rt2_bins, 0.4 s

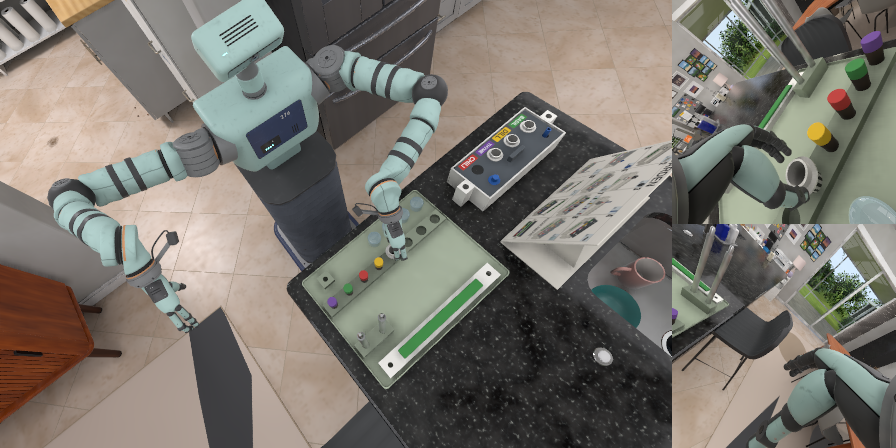R 415 -440 1189, 0 0 -100, 98 -18 0, 81, tips 13 -10 103, 18 89 104, 3 90 105. L 548 60 987, 0 0 -100, -97 24 0, 42, tips 13 -12 105, 20 -66 106, 5 -67 106. Base. Camera 795 -179 1904, -41 15 -90, 59 80 -13

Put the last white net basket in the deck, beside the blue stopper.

0 128 128 128 128 128 128 0 128 128 128 128 128 128 128 128 128 128 128 120 128 128 128 199 128 125 128 128 135 128 128 134 128 128 128 128
